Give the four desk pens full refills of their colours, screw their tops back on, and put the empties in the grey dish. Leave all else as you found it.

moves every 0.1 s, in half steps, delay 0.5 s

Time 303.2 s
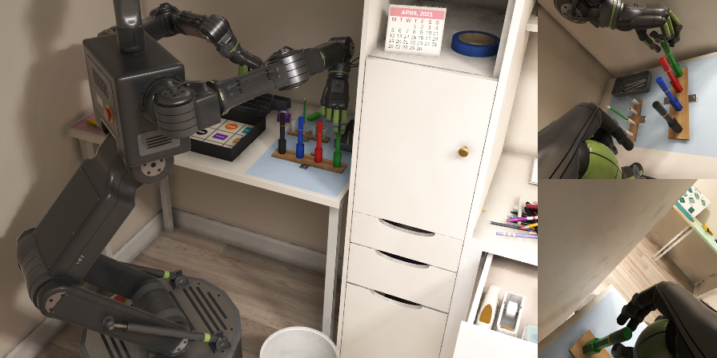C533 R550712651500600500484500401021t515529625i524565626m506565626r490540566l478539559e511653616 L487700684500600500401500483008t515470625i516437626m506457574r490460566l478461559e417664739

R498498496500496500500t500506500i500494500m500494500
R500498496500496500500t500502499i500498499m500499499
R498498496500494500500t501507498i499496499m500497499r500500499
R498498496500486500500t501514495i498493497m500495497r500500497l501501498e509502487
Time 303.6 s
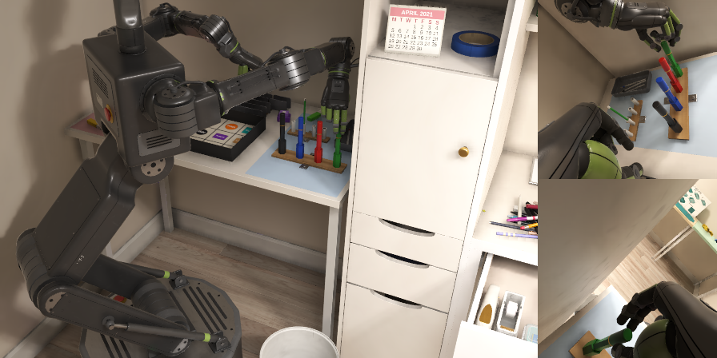C533 R550712651500600500484500401019t515530625i524564626m506564626r490540566l478539559e511653616 L487700684500600500401500483008t515470625i516437626m506457574r490460566l478461559e417664739

R500498496502456500500t502516495i498491497m500493497
R500498496502426500500r500500497l501501497
R500496496500406500500t501512496i499493498m500495498r500500497
R498496496500392500500t500513495i499492497m500495498r500500497l500500498
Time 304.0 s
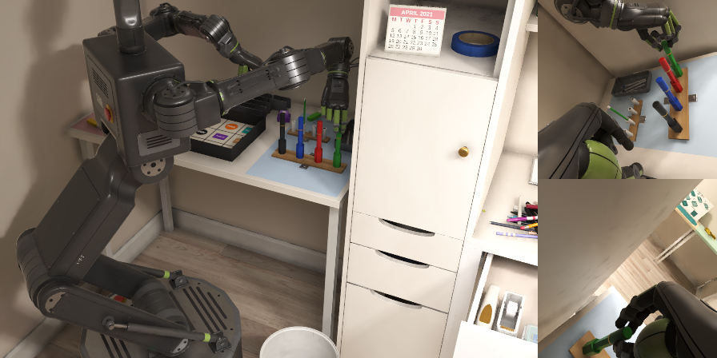C533 R550713651500600499488499401010t515534624i524559625m506560625r490540566l478539559e512653615 L487700684500600500401500483008t515470625i516437626m506457574r490460566l478461559e417664739

R498498496500384500500t500515494i498491497m500494498r500500497l500500498
R500498496500380500500t500516494m500494497l500500498
R500498498500380500500r500501497l500501498
R500498498500380502500l500501498
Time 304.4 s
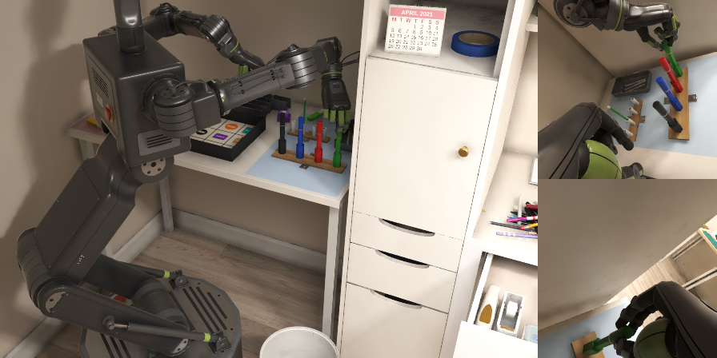C533 R550712651500600500536500407007t516536624i524558625m506558624r490540562l479540556e517646605 L487700684500600500401500483008t515470625i516437626m506457574r490460566l478461559e417664739

R498498498500380502500
R498498498502380502500r499501499l500501498
R498498496502388500500
R498498496502406500500
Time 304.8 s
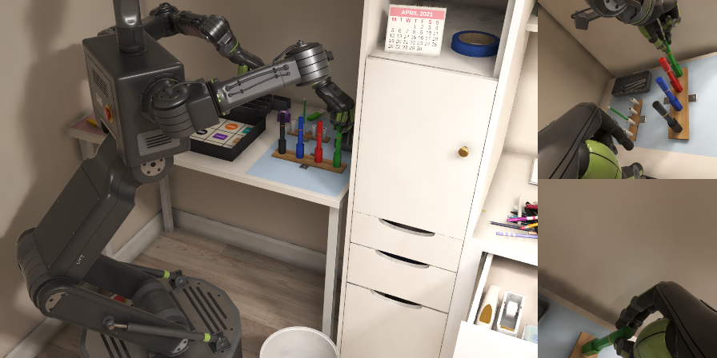C533 R550712651500600500595500469006t515536624i523558625m506558624r490540559l479540553e522638587 L487700683500600500401500483008t515470625i516437626m506457574r490460566l478461559e417664739

R498500498502422502500r500502499
R500500500500434502500
R500500500500462500500
R500498500
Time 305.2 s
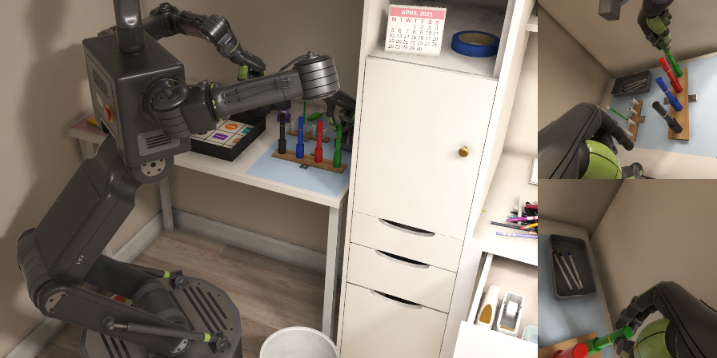C533 R550712651500600500585500553006t516536624i523558625m506558624r490541557l478542551e525638566 L487700683500600500401500483008t515470625i516437626m506457574r490460566l478461559e417664739

R500498500500498500500t499510497i499494498m500496499
hold
hold
R498498498i499495498
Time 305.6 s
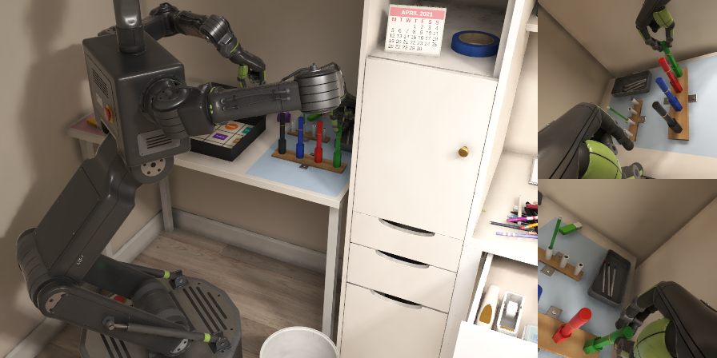C533 R550712651500600500552500585006t515537624i523558625m506558624r490543556l478542551e525641559 L487700683500600500401500483008t515470625i516437626m506457574r490460566l478461559e417664739

hold
R498498498500506500500t500505498i500498499m500498499
R500498500500512500500t500499500i500500501m500500499
R498498500500534500500t500497500i500502500m500502500
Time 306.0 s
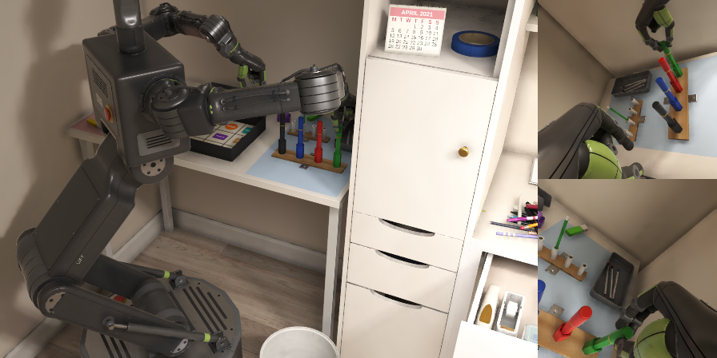C533 R550712651500600500551500586007t515536624i524558625m506558625r490543556l478542551e525641559 L487700683500600500401500483008t515470625i516437626m506457574r490460566l478461559e417664739

R498498500500564500500t500496500i500504500m500504500
R498498500500582500500t500495500i500506499m500506500r500498502l500499502
R498498500500598500500t500496500i500505500m500505501r500497504l500499503
R498498500500612500500r500498506l501498506
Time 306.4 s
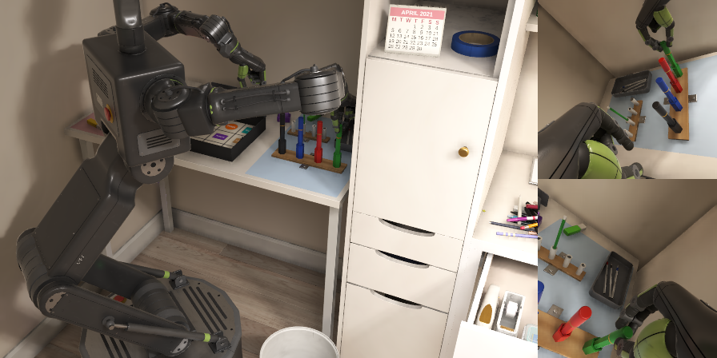C533 R550712651500600500555500583009t515535624i524559626m506558625r490543556l478542551e525641559 L487700683500600500401500483008t515470625i516437626m506457574r490460566l478461559e417664739

R498498500500620498500r500499505l500499504
R498498500498622498500l500500503
R498498498498622500500r500500502l500500502
R498498498500620500500r500500502
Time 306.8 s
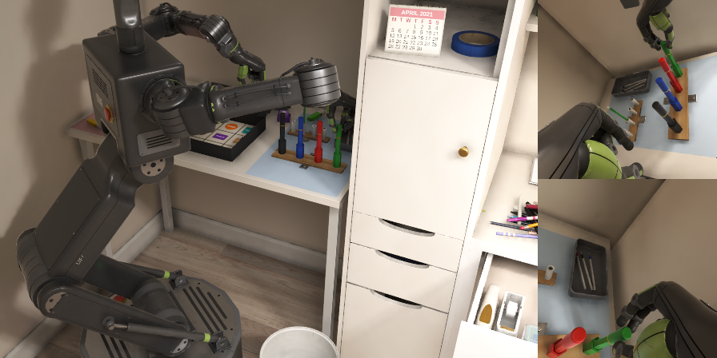C533 R550712651499600500591500540020t515530624i524564625m506564625r490541558l478541553e525639568 L487700683500600500401500483008t515470625i516437626m506457574r490460566l478461559e417664739

R496500498500620500500r500500502l501500501
R496500498500620502500r500500502l501500501
R498498498500608502500
R498498496498592500500
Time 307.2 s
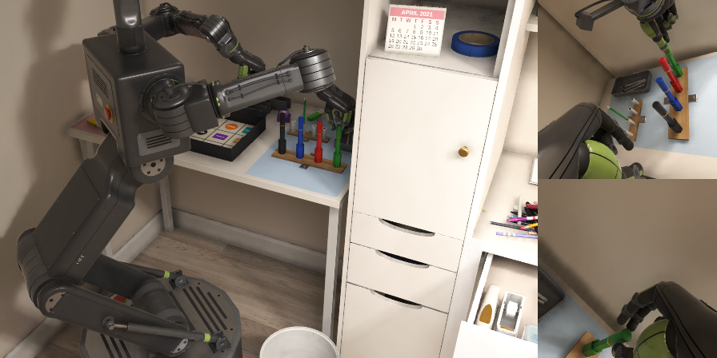C533 R551712651500600500589500454021t515529624i524565625m506565625r490540563l478540557e523641590 L487700684500600500401500483008t515470625i516437626m506457574r490460566l478461559e417664739

R497500494498580500500l500499501e461528565
R500498496500552500500
R502494498502520498500
hold
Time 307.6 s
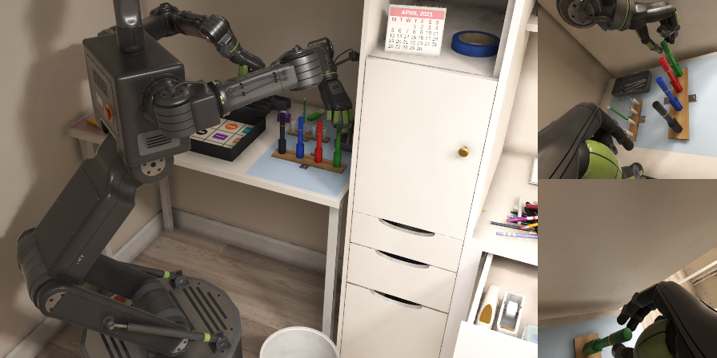C533 R550712651500600500523500403021t515529624i524565625m506565625r490540566l479540559e517650607 L487700684500600500401500483008t515470625i516437626m506457574r490460566l478461559e417664739

hold
R502498496500496500500t500504500i500495500m500495500
hold
R500498496502496500500t500504500i500495500m500494500
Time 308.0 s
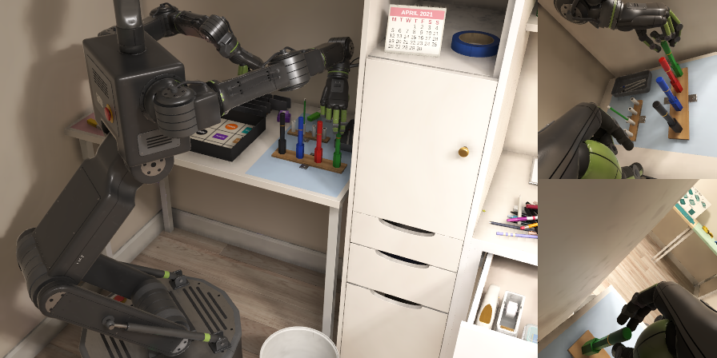C533 R550712651500600499483499401021t515529624i524565625m506565625r490540566l479539560e511654616 L487700684500600500401500483008t515470625i516437626m506457574r490460566l478461559e417664739

R500498496502494500500t500503500i500496500m500496500
R500496496500492500500t500503500
R498496496500486500500t500503499i499498499m500498498
R498498496500458500500t501509497i499496498m500495497r500501498l500501498
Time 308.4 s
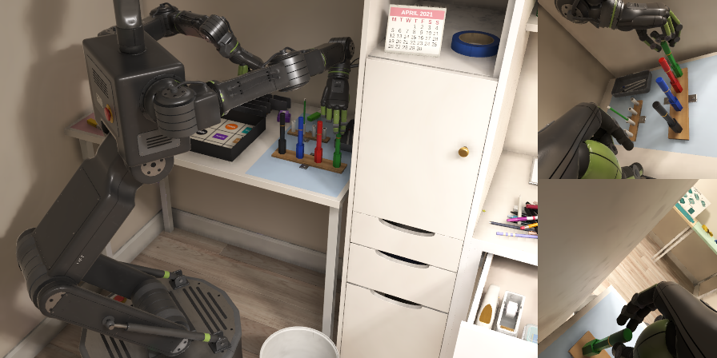C533 R550713651500600499485499401015t515532624i524562625m506562626r490540566l479539560e511654616 L487700683500600500401500483008t515470625i516437626m506457574r490460566l478461559e417664739

R498500496500426500500t502516494i498493497m500492496r500500497l501500497e529472451
R498498498500404500500t501516494r500500497l501501497
R500496498502392500500i499493498m499492497r500500497l501501497
R498496498500384500500i499492497r500500497
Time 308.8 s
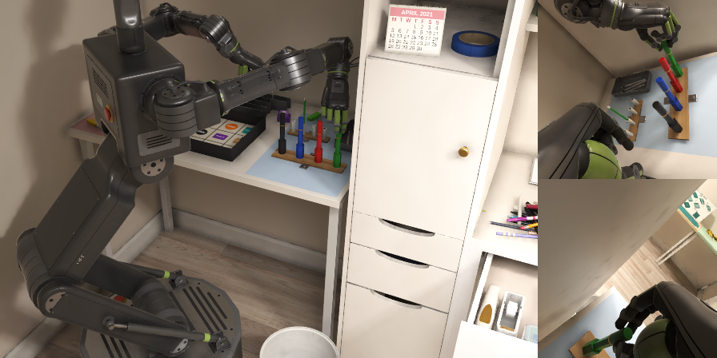C533 R550712651500600500492500400010t515533624i524558625m506559626r490540566l479539560e513652614 L487700684500600500401500483008t515470625i516437626m506457574r490460566l478461559e417664739

R498498496500380500500r500500497l500500498
R498498498500380500500t499515495r500500497l500500498
R498498498500380502500
R498498498500380502500r500501497l500501498
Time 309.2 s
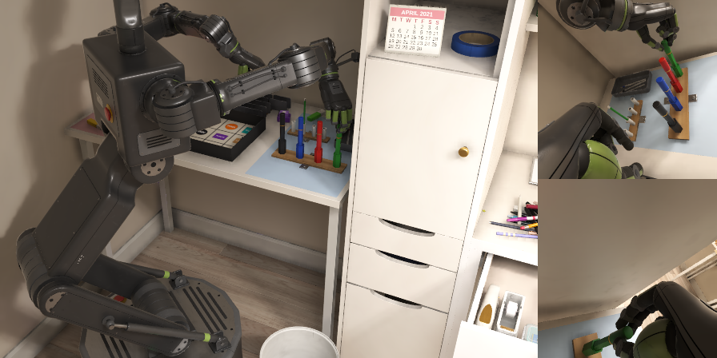C533 R550712651500600500555500416007t517536623i524558625m506557625r490540562l479540556e519644601 L487700684500600500401500483008t515470625i516437626m506457574r490460566l478461559e417664739

R498498496502380502500
R498498496502388502500
R498498498502408500500t498515495i498494498r500501499l500501499e501510434
R498500498502422500500
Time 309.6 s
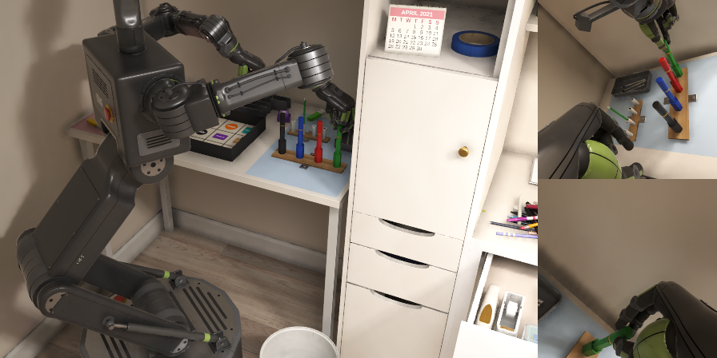C533 R550712652500600499600500491006t517536623i524557624m505556625r490540559l479540553e524638582 L487700683500600500401500483008t515470625i516437626m506457574r490460566l478461559e417664739

R500500498500434502500
R500500498500460502500i499492498r499501499
R500498500
hold
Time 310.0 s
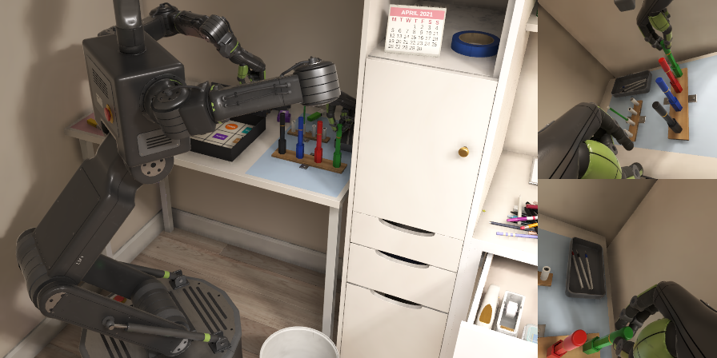C533 R550712651500600500576500565006t516536624i524557625m505557625r490541557l478541552e525639563 L487700683500600500401500483008t515470625i516437626m506457574r490460566l478461559e417664739

hold
hold
Rt497514494i498494497r500501500
hold
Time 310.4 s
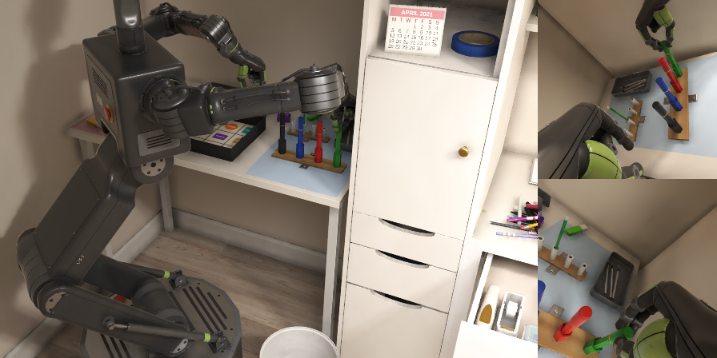C533 R550712651500600500551500586006t516536624i524557625m505557625r490542556l478542551e525641559 L487700683500600500401500483008t515470625i516437626m506457574r490460566l478461559e417664739

R498498500
hold
R500498500
Rt498510497i500497499m501496498
hold
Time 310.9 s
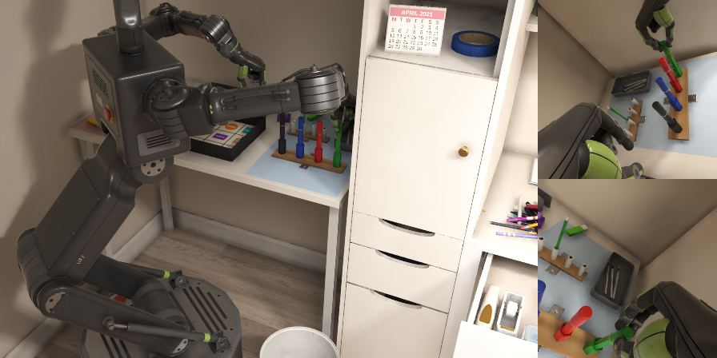C533 R550712651500600500552500586006t515536624i524557625m505557625r490543556l478542551e525641559 L487700683500600500401500483008t515470625i516437626m506457574r490460566l478461559e417664739

hold
R498498498500508500500t498509497m500496498
R498498498500520500500t499504499i500499500m500498499
R498498500500546500500t500499500i500501500m499500500
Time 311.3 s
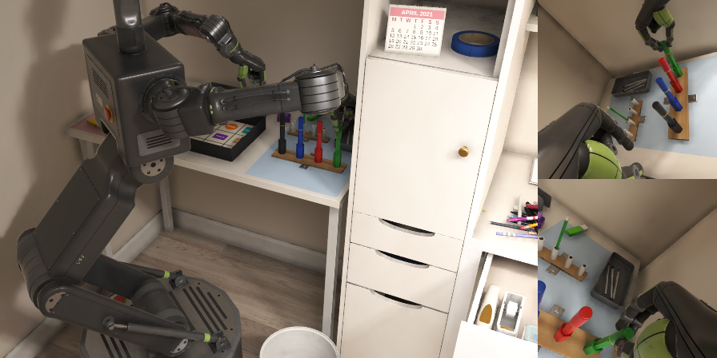C533 R550712651500600500552500586006t515535623i523557625m505557625r490543556l478542551e525641559 L487700683500600500401500483008t515470625i516437626m506457574r490460566l478461559e417664739

R498498500500572500500t501497500i500503500m500502500
R498498500500588498500t501496500i500505500m500504500
R498498500500604498500t500496500m500504500
R498498500500616500500t500498500i500503500m500504500r500499502l500499501
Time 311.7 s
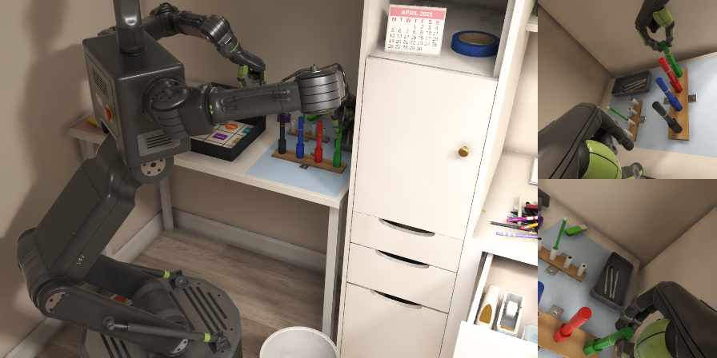C533 R550712651500600500555500583007t514535623i524557625m507558625r490543556l478542551e525640559 L487700683500600500401500483008t515470625i516437626m506457574r490460566l478461559e417664739

R498498500500620500500t500499500i500503500m500503500r500498503l500498503
R498498500498622500500t501499500r500497504l501498506
R498498498498622500500r500499506l500500504
R496498498498622500500l500500503
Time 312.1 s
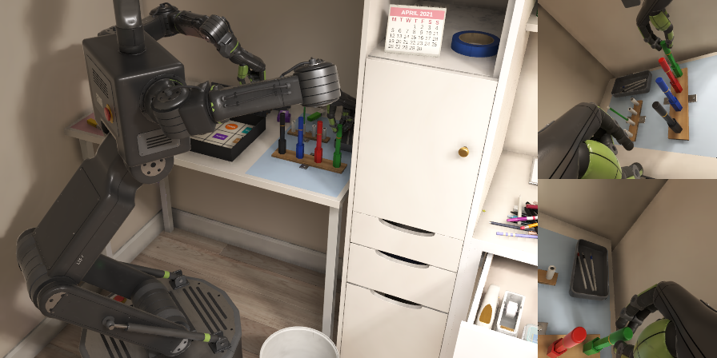C533 R550712651500600500590500543015t514531624i524561625m506561625r490543556l478542551e525638570 L487700683500600500401500483008t515470625i516437626m506457574r490460566l478461559e417664739

R496500498500622500500t500499501i500501501r500500504
R496500498500616500500l501500501
R498498498500600500500r500500502l501500501
R498498496500586500500
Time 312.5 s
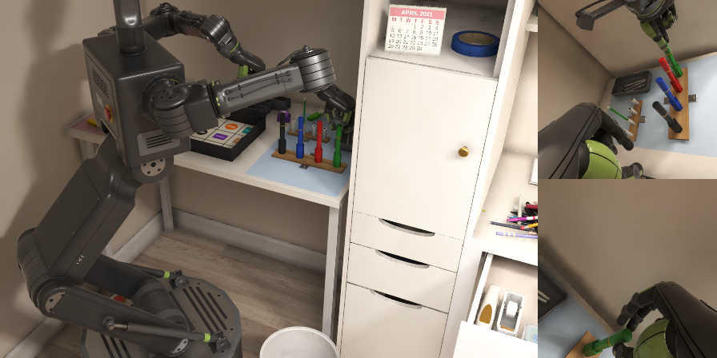C533 R551712652500600501590500457020t515529624i524564625m506565625r490540560l478540556e522642592 L487700683500600500401500483008t515470625i516437626m506457574r490460566l478461559e417664739

R499500494500570500500r500500501l500499501e462520559
R500498496500540500500
hold
R500498496l501500501
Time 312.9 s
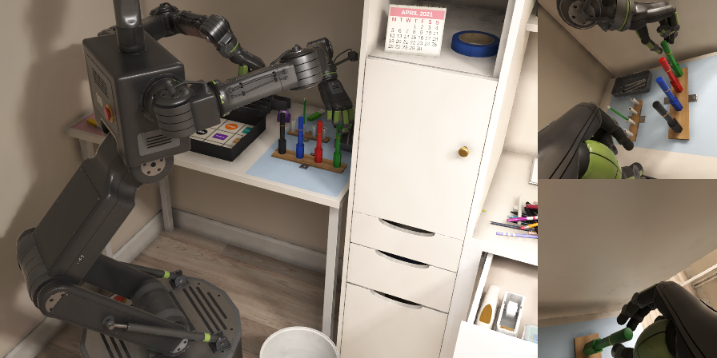C533 R550712652500600500524500403022t515528625i524565626m506565625r490540565l478540558e516651609 L487700684500600500401500483008t515470625i516437626m506457574r490460566l478461559e417664739

hold
hold
hold
hold
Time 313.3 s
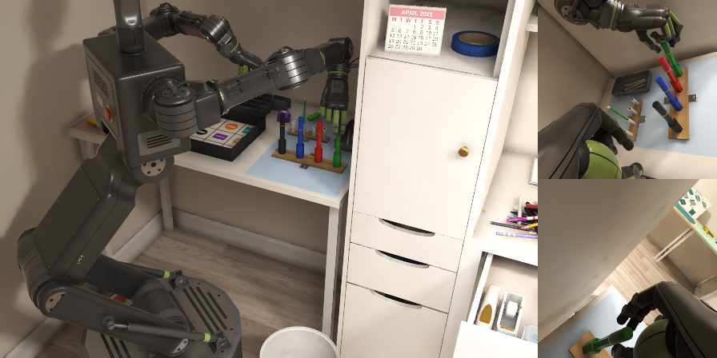C533 R550712652500600499483499401022t515528625i524565626m506565625r490540566l478539559e511653617 L487700684500600500401500483008t515470625i516437626m506457574r490460566l478461559e417664739

R497498494
hold
hold
hold
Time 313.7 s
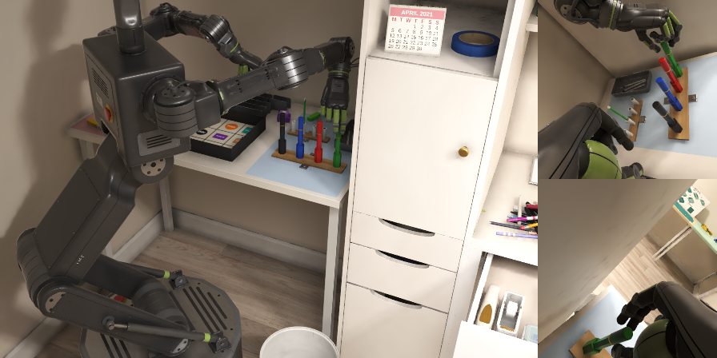C533 R550713652500600499484499401022t515528625i524565626m506565625r490540566l479539560e511654617 L487700684500600500401500483008t515470625i516437626m506457574r490460566l478461559e417664739

R498498496500498500500t500506500i499493500m500495500
R498498496500496500500
R500496496502496500500t500506500i500493500m500495500
R500496496502496500500t500502499i500497499m500499500
